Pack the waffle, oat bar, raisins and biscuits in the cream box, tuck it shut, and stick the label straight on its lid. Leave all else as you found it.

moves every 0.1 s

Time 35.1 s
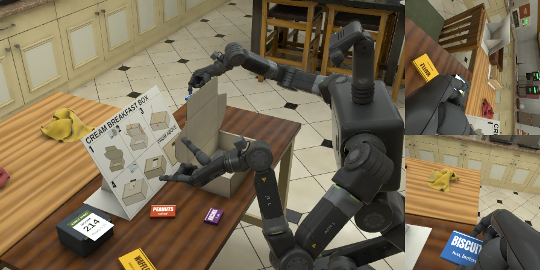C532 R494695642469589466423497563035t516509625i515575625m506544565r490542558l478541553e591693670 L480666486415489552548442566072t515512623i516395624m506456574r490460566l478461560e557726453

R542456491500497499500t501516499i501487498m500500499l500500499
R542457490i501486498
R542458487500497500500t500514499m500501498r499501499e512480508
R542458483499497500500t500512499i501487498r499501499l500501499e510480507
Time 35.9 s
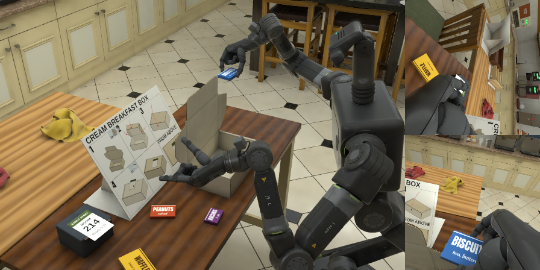C532 R525666627472589464419498558036t516509625i514574625m507545563r489543556l478542551e596679674 L479666486415489552548442566072t515512623i516395624m506456574r490460566l478461560e557726453

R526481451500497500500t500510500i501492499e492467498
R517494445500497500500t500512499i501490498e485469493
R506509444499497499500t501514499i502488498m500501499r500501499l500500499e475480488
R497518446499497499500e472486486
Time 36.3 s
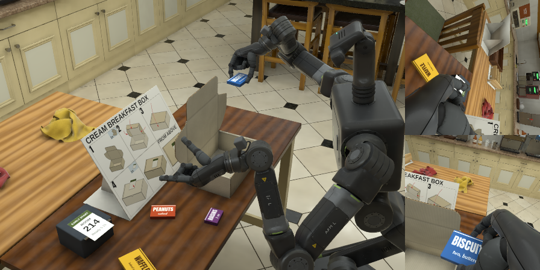C532 R531665607473589463417498556035t516510625i515575625m507545564r490543557l478541552e591667672 L480666485415489552548442566072t515512623i516395624m506456574r490460566l478461560e557726453

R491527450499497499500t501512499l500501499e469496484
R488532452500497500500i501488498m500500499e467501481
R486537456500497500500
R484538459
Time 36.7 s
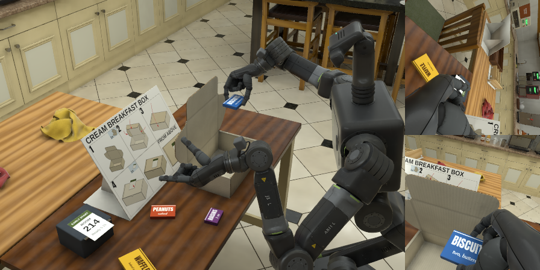C532 R526678589475589462415498552034t517511625i515574625m507545563r490543556l478542551e578667665 L479666485415489552548442566072t515512623i516395624m506456574r490460566l478461560e557726453

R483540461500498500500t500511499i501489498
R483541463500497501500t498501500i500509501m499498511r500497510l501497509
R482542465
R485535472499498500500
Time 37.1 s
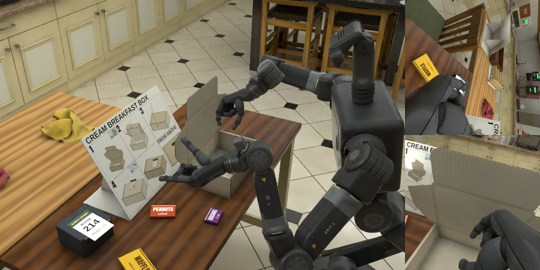C532 R518695574476589462413498550026t516518624i515575625m506543572r490540565l479539559e567675655 L479666485415489552548441566072t515512623i516395624m506456574r490460566l478461560e557726453

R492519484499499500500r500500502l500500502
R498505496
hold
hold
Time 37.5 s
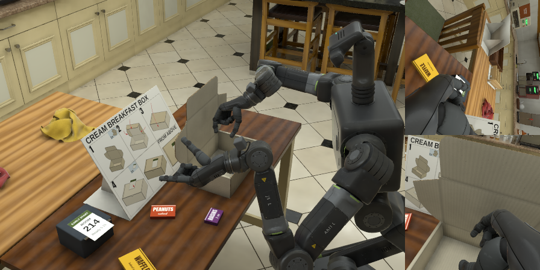C532 R517698572476589461413499549028t515517624i515577625m506543574r490540566l478539560e564678652 L480666485415489552548442566072t515512623i516395624m506456574r490460566l478461560e557726453

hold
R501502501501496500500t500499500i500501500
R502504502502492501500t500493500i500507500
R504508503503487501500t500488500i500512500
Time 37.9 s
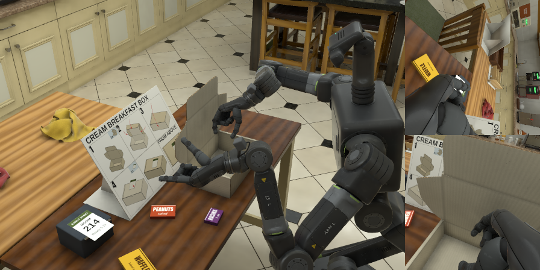C532 R517699572479590461410497543033t515514624i515581625m506543574r490540566l478539560e566679654 L479666485415489552548442566072t515512623i516395624m506456574r490460566l478461560e557726453

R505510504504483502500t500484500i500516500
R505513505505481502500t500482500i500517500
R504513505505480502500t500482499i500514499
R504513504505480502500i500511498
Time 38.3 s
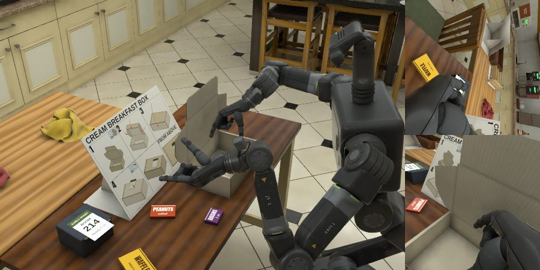C532 R519705574487592463402493518066t515491624i515601625m506543574r490540566l478539560e572682660 L479666485415489552548442566072t515512623i516395624m506456574r490460566l478461560e557726453

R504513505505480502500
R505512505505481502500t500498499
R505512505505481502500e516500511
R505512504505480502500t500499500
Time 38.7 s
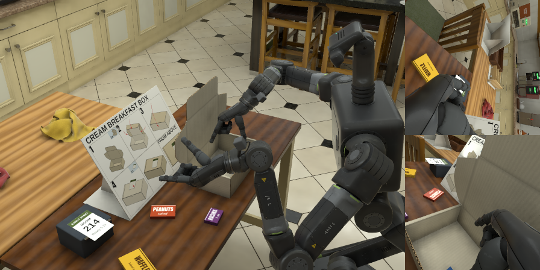C532 R521710576493594467401490491071t515488623i515605624m506543574r490540566l478539560e579684665 L479666485415489552548442566072t515512623i516395624m506456574r490460566l478461560e557726453

R505513504505480502500
R506512503505480502500
R507512502505480502500
R507512502505481502500
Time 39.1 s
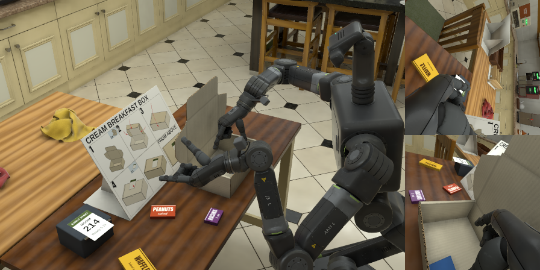C532 R523715577499596472407489464072t515488623i515605624m506543574r490540566l478539560e584684668 L479666486415489552548442566072t515512623i516395624m506456574r490460566l478461560e557726453

R508512501505481501500
R508512501505480501500
R509512500505480502500
R509512500505480502500
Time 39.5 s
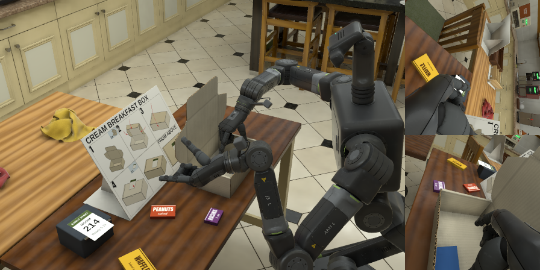C532 R526720577504598479420491441072t515488623i515605624m506543574r490540566l478539560e585685668 L479666485415489552548442566072t515512623i516395624m506456574r490460566l478461560e557726453

R509512500505480502500
R508512499505480502500e497499498
R508512499506480502500
R508512499506480502500
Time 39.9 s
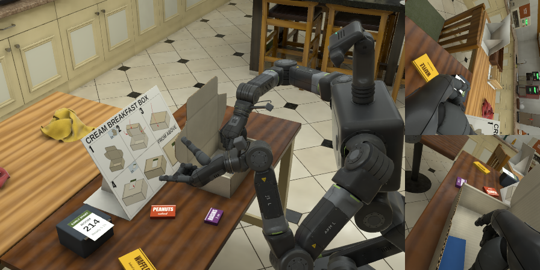C532 R529725578506599488439494421072t515488623i515605624m506543574r490540566l478539560e584685668 L479666485415489552548442566072t515512623i516395624m506456574r490460566l478461560e557726453

R508513499505480502500
R507515499504482501500
R505518499504485501500
R504520499503491501500
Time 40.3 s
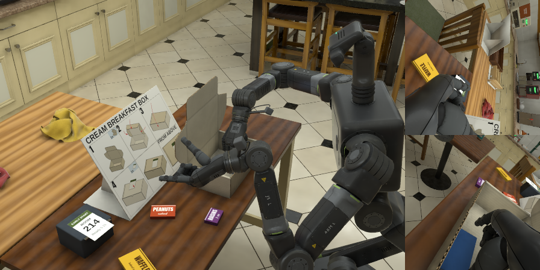C532 R531732578506600495459498409072t515488623i515605624m506543574r490540566l478539560e582688666 L479666485415489552548442566072t515512623i516395624m506456574r490460566l478461560e557726453

R502520500
R501516501
R501512500
R501506500
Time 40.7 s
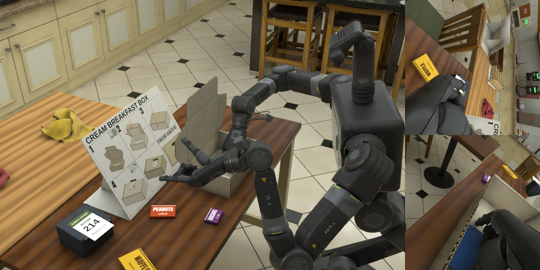C532 R532738578506600496460498408072t515488623i515605624m506543574r490540566l478539560e582691665 L479666486415489552548442566072t515512623i516395624m506456574r490460566l478461560e557726453

hold
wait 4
R500499499t500507502i500494502
Rt500510502i500490502
hold
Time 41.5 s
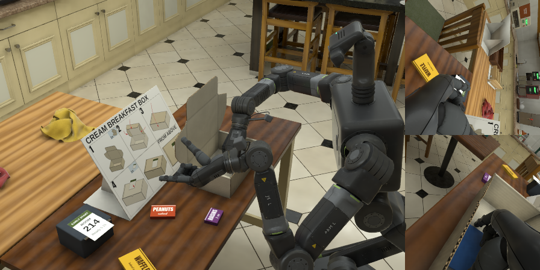C532 R531738577506600496460499408067t515490624i515601625m506543574r490540566l478539560e582691665 L479666485415489552548442566072t515512623i516395624m506456574r490460566l478461560e557726453

hold
Rt500506500i500496499
Rt500506500
Ri500497500
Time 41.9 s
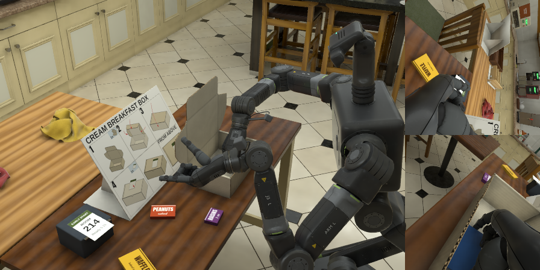C532 R531738578506600496460499408059t515494624i515594625m506543574r490540566l478539560e582691665 L479666486415489552548442566072t515512623i516395624m506456574r490460566l478461560e557726453

R501498499t500508501i500494501
R498495498t500514502i500488501m501500497r500500497l501500498
R495492498499501500500t500514502i500486501
R490487496499504500500m500500497r500500497l501501497
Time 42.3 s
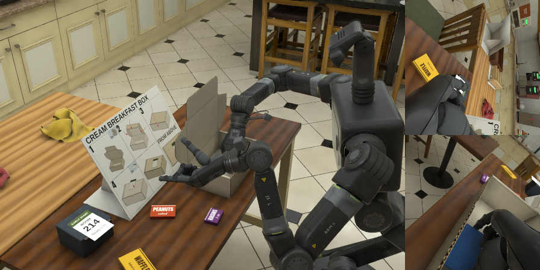C532 R530737577506600496459499409055t515498624i515592625m507543571r490540563l479539558e581690665 L479666485415489552548442566072t515512623i516395624m506456574r490460566l478461560e557726453

R487485495500509500500t500513501i501486500m500500497r500500497l501500497
R487488493500514500500t500516501i501484500m500500497
R490494493500518500500t500518501i501482500m500500497r500500497l500500498
R493498492500520501500t501517501i501484500m500500497r500501497l500500498
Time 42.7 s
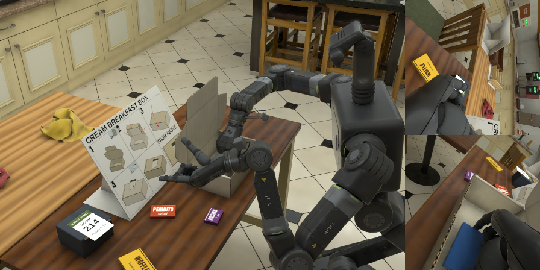C532 R525733574505600495442499418055t515498624i515592625m506543568r490540560l479539555e578689663 L479666485415489552548442566072t515512623i516395624m506456574r490460566l478461560e557726453

R493498493500521501500t501515501i501486501m500500497l500500498e493498496
R493498493500521501500t501513501i501487501m500500497r500501497l500501498
R493499493500521500500t500512501i500488501l500501498
R493499492500521500500m500501498r500501498
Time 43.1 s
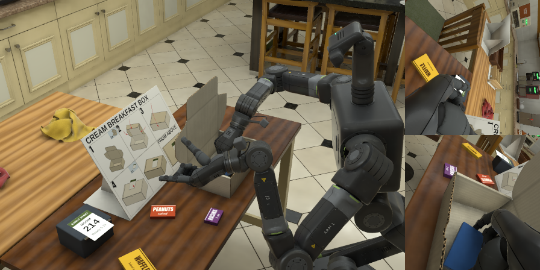C532 R522733571503600494422499438055t515498624i515592625m506543564r490541557l478540552e575689661 L479666485415489552548442566072t515512623i516395624m506456574r490460566l478461560e556726453

R493499493500521500500t500513501i500485500l500501499
R493498493500520500500t501515501i501483500r500501499l500501499
R494499493500520500500m500501499r499502499
R494499493500521500500i501485500
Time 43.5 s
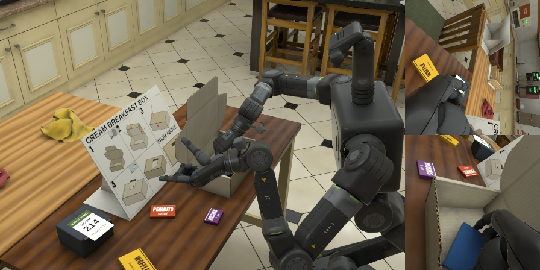C532 R519733569502600493408499462056t515497624i515591625m506545563r490543556l478541551e570691656 L479666485415489552548442566072t515512623i516395624m506456574r490460566l478461560e556726453

R493499493500521501500t500514501i500487500
R493498493500521501500t500513501i501488501
R493499493500521500500t500511501i501489501e483502480
R493499493500520500500t500510501i501490501
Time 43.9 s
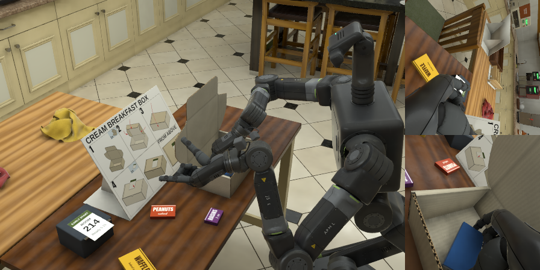C532 R516733566499600492401498490056t515498624i515592625m506545563r489543556l478541551e564694649 L479666485415489552548442566072t515512623i516395624m506456574r490460566l478461560e556726453

R493499493501520500500
R493499493501520500500t500511501i500487500
R493499493500521500500t500512501
R493498493500521500500
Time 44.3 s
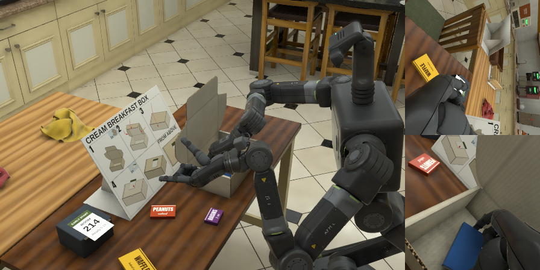C532 R512733563497600493402499517056t515497624i515592625m506545563r489543556l478541551e558695640 L479666485415489552548441566072t515512623i516395624m506456574r490460566l478461560e557726453

R494499493500521500500t500512501i501489501
R493499493501520500500t500510501i501491501
R494501494500519500500t500508501i501492501m500500501r500500501e489501475
R496507495500514500500t500507501i500492501l501500501
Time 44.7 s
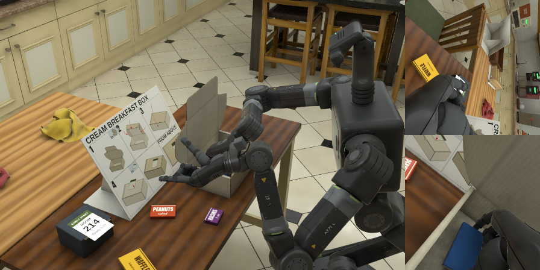C532 R510733560496600494410499543056t515498624i515593625m506545563r490543556l478541551e553697630 L479666485415489552548441566072t515512623i516395624m506456574r490460566l478461560e557726453

R498513498500509501500t500509501i500490501
R500514500t500510501i500488501
R500509501t500513501i500486500
Rt501515501i501485500r500500499l500500499
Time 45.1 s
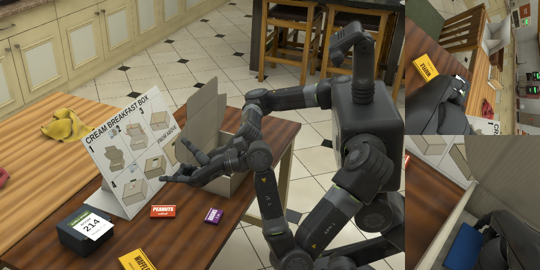C532 R509738560495600494412498547056t515497624i515591625m506545564r490543557l478541552e553699627 L479666485415489552548441566072t515512623i516395624m506456574r490460566l478461560e557726453

R501501500m500500499
Rt501514501i501487500
Rt501512502i500489501
Rt501510501i500491501
R501500501t500505501i500495501 L500501499498501500500
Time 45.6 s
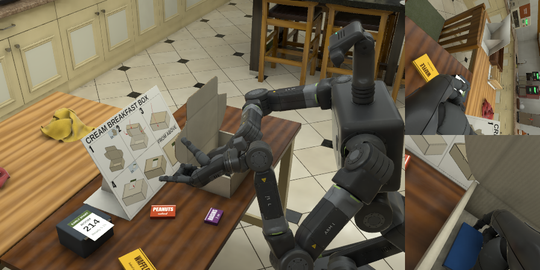C532 R509738560495600494412499547056t515497624i515592625m506545563r490543556l478541551e553699627 L479666485415489552548442565072t515512623i516395624m506456574r490460566l478461560e557726453

R501499501t500500499i500499500 L498505497495502499500
Rt500499500i501500500 L494512492491505497500
Rt500498500i501501500 L491519489487507495500
Rt500498500i500502500 L488523485484508494500
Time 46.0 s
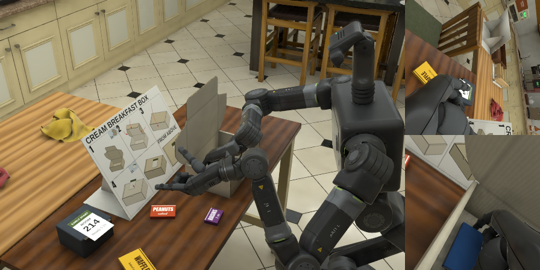C532 R509738560495600494412498547060t515495624i516594625m506545563r490543556l478541551e553699627 L476673482419501559550448570072t515512623i516395624m506456574r490460566l478461560e560726448

Rt500498500i500502500 L488524485483509494500
R501497501t500492499i499509499m500499504r500498503l500500502 L487525485482509494500
R501493501i500509499m500499506r500497504l500499503 L487525486482509494500
R504484504498501501500t501496499r500498506l501498506 L487526486482509494500
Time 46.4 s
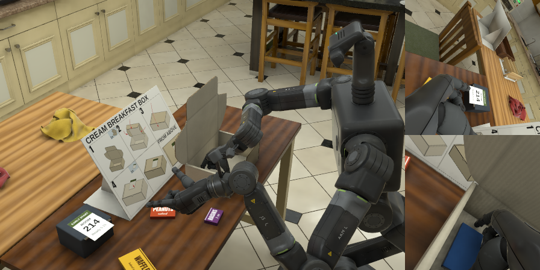C532 R509737560495600494412498547071t515488623i515603624m506544567r490541559l478541553e553699627 L471684476428522566555461574072t515512623i516395624m506456574r490460566l478461560e565723439

R508472509495503503500t500501501m500500506 L488525486483509494500
R513461518490505505500t500502501m500500506l500500503e506482526 L489525486483509494500e506486481
R517453525486506507500r500500502l500500502e511467540 L489525487482509493500
R522453533485506506500r500500502e519464548 L489526488482509494500
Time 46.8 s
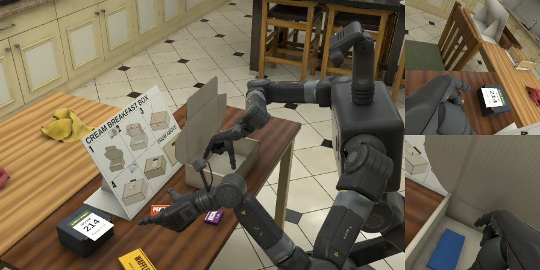C532 R514722566487597481415499553070t515489624i515604624m506544574r490540563l478540558e555692636 L467695471439544566561473574072t515512623i516395624m506456574r490460566l478461560e568718432

R527456539486505503500r500500502e528474549 L489525489483509494500
R530466544489503499500r500500502l501500501e536486549 L489527489483509494500
R532474548492501495500r500500502e543490548 L488526489482509494500
R533481551494500493500l501500501e550490547 L488527489482509494500
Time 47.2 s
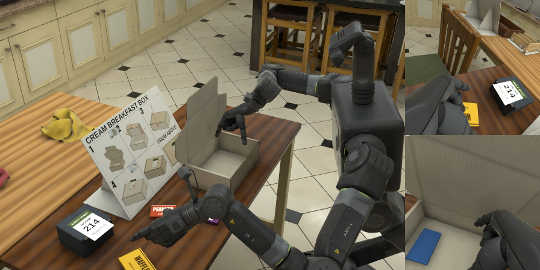C532 R525709583488594468417508556069t515490624i515604624m506544574r490540566l479539559e568684656 L462707466452563560569485571072t515512623i516395624m506456574r490460566l478461560e567714430

R534483551495500492500 L488526490483509494500
R534484552496499491500 L488528490483508494500
R533484551496499491500 L489527491482508494500
R531486553496499492500 L489528491482509494500
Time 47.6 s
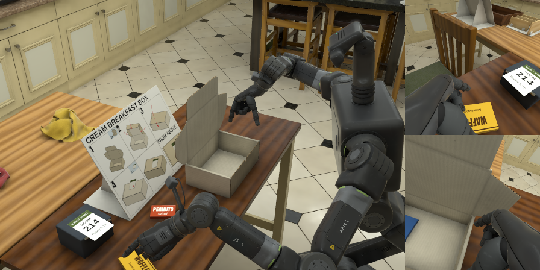C532 R538703603498593463419520555069t515490624i515604624m506544574r490540566l479539559e591680672 L458719461465580549576495564072t515512623i516395624m506456574r490460566l478461560e564711430

R528487555496499493500 L489528492483509494500
R517492557 L490525493485508495500
R502498557498499499500 L493520496488506496500
R485507554500499503500 L496513498492504498500
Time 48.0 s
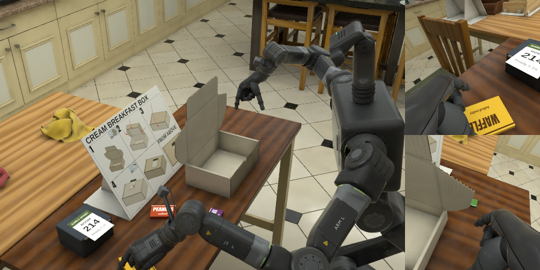C532 R542701625502591459419526553069t515490624i515604624m506544574r490540566l479539559e618676679 L455729458475590536583501556072t515512623i516395624m506456574r490460566l478461560e560710433

R471513547501499506500 L498506499496501499500
R461518539503500508500
R455520534503500510500
R453522530504500511500 L501499500500500500500
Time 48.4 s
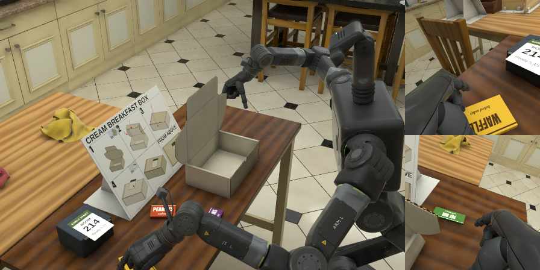C532 R526708640493592462416516552069t515490624i515604624m506544574r490540566l479539559e621677680 L454730458475591534583501556072t515512623i516395624m506456574r490460566l478461560e559710434

R453522529504500512500
R453524525502499512500
R453528520500498512500
R457532508495496512500
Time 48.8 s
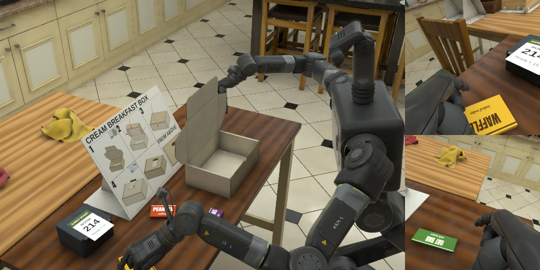C532 R508718650481591463414502551069t515490624i515604624m506544574r490540566l479539559e615682679 L454730458475591534583501556072t515512623i516395624m506456574r490460566l478461560e559710434

R464535493491494512500
R474532482488493511500
R484525478489494508500e491513496
R492515482492496505500
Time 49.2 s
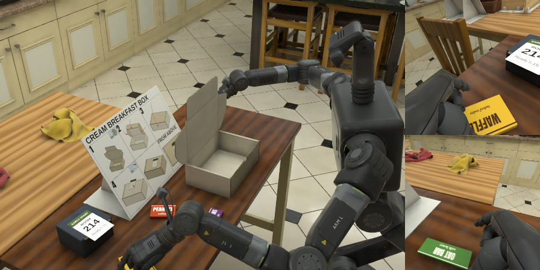C532 R498729644474582448410499543069t515490624i515604624m506544574r490540566l479539559e610689677 L454730458475591534583501556072t515512623i516395624m506456574r490460566l478461560e559710433

R498506489496498502500
hold
L501499500
hold
L501500501t500497501i500502501
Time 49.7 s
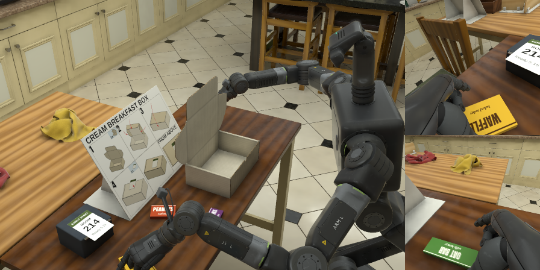C532 R498730642474580446409499542069t515490624i515604624m506544574r490540566l479539559e610690677 L454730458475591534583501556072t515512623i516395624m506456574r490460566l478461560e559710433

L499509503t500492501i499508501
L498518505500501500500t500489501i500511501
L497521505t500489501i500512501
L498517503t500488500i500513500
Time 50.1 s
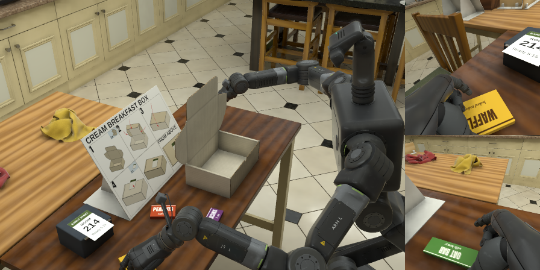C532 R498730642474580446409499542069t515490624i515604624m506544574r490540566l479539559e610690677 L453736460476591534583501555053t515500625i515407625m506456574r490460566l478461560e560712435

L499509502t500490500i500506500
L501505501t500496500i500505500
Lt500496500i500505500
L500501500t500485500i501518500m500500497r500499498l501500498
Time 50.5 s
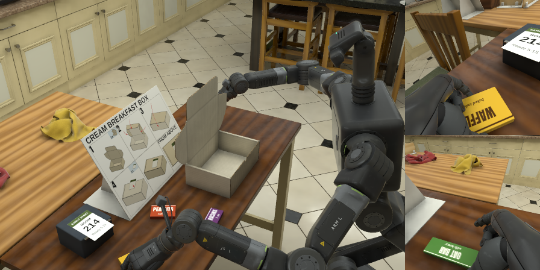C532 R498730642474580446409499542069t515490624i515604624m506544574r490540566l479539559e610690677 L453738460476591534583501555045t515495624i515413625m506456574r490460566l478461560e560713436

L500501500t501473498i502528497r500500497
Lt501472497i502527496m500500497r500500497l501500497
Lt501471497m500500497r500500497
L501500500t501474498i502523497m500500497r500500497l501500497
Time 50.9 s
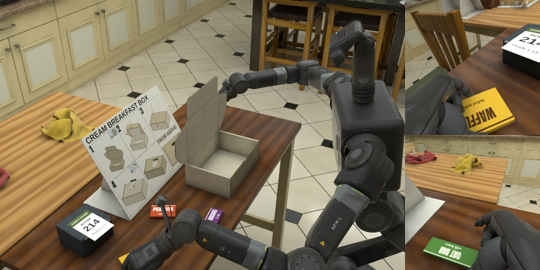C532 R498730642474580446409499542069t515490624i515604624m506544574r490540566l479539559e610690677 L453738460476591534583501556043t516494625i515416625m506456570r490460562l479461557e560713436

L501496500t500477498i501521498m500500497r500500497
L502491503500501501500t500479498i501518498m500500497r500500497l500500498
L510482515500504501500t500481499i501517499m500500497r500499497l500500498
L520476529500508500500t501481499m500500497l500500498
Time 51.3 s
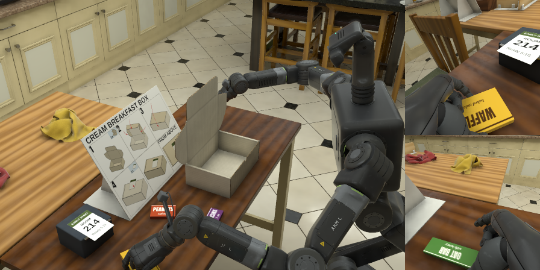C532 R498730642474580446409499542069t515490624i515604624m506544574r490540566l479539559e610690677 L455735464477591535585502553043t515494625i515415626m506456566r490460559l479461554e560713435

L527474541500512500500t501483499i501517499m500500497r500499498l500499498
L529477545500513500500r500499498l500499498e502497496
L530480546500513500500t502480499i502520498m500499498
L531481547500513500500r499499499l500499499
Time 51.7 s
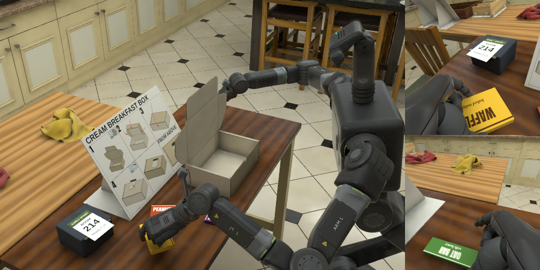C532 R498730642474580446409499542069t515490624i515604624m506544574r490540566l479539559e610690677 L466726482482591538592502538043t515494625i515415626m506456563r490459557l478460552e561712434

L531482548500513500500r499499499
L531483549500514499500t501481499i501519498r499498499l500499499
L531484548500514499500
L530484548501513500500
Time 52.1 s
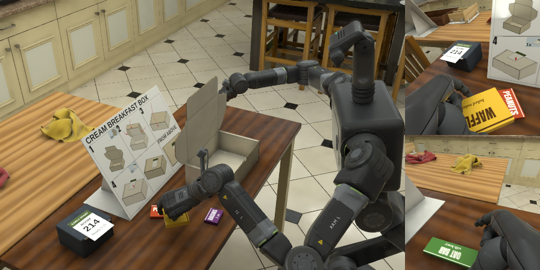C532 R498730642474580446409499542069t515490624i515604624m506544574r490540566l479539559e610690677 L478720501490591540598502521044t515494625i515415626m506455563r490457556l478458551e559713436

L530484549501513500500t501482499i501517499
L531486549501513500500
L530487548500513500500t501483499e484500518
L531488549500513500500
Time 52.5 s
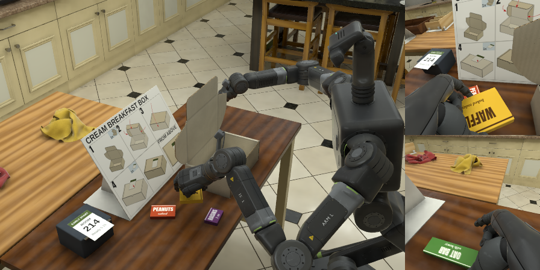C532 R498730642474580446409499542069t515490624i515604624m506544574r490540566l479539559e610690677 L490715520496591542600502504044t515494625i515415626m506455563r490457556l478458551e554714443

L530488549500514499500t501482499
L530489549500514499500i502518498
L530491549500513500500
L530493550500513500500
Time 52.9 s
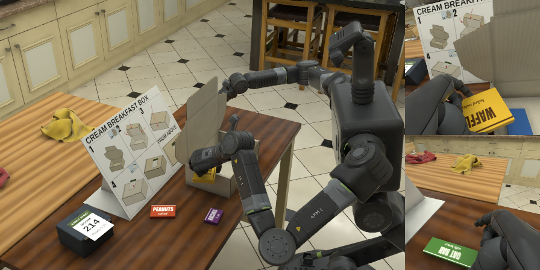C532 R498730642474580446409499542069t515490624i515604624m506544574r490540566l479539559e610690677 L501712540504591541599502486044t515494625i515415625m506455563r490457556l478458551e546714454

L530495551501513500500
L529497551501513500500t501483499i501516499
L529499550501513500500
L529501551500513500500t501485499i501515499
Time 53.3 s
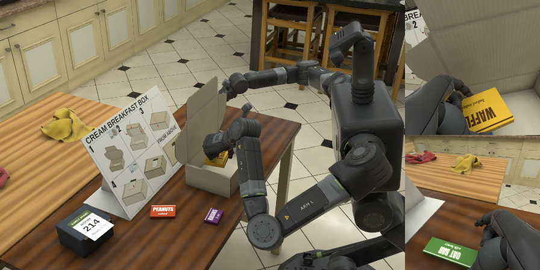C532 R498730642474580446409499542069t515490624i515604624m506544574r490540566l479539559e610690677 L513711560512591540595502469044t515494625i515415625m506455563r490457556l478458551e541715468

L528503550500513500500
L527502550500512500500i501514499e494498538
L522501541501510500500e496497531
L517499529501507500500
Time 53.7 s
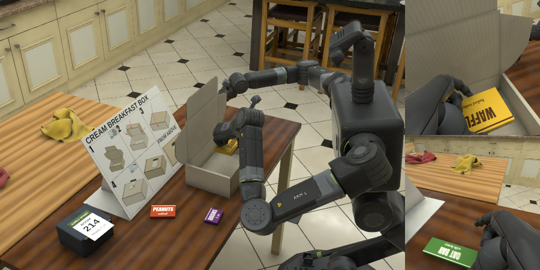C532 R498730642474580446409499542069t515490624i515604624m506544574r490540566l479539559e610690677 L522712578518591537589501455044t515494624i516415625m506455563r490457556l478458551e539715483

L510499514501504500500t500486500i500513499
L504498504
Lt501487500
hold
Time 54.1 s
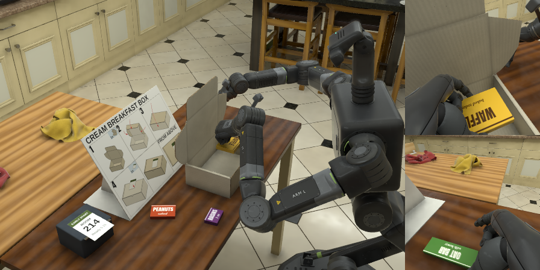C532 R498730642474580446409499542069t515490624i515604624m506544574r490540566l479539559e610690677 L524712581519591538588502453044t515494624i515415625m506455563r490457556l478458551e538715486

hold
Lt501485500
hold
L500499498
Lt500485499i501515499
Lt501483499i502516499
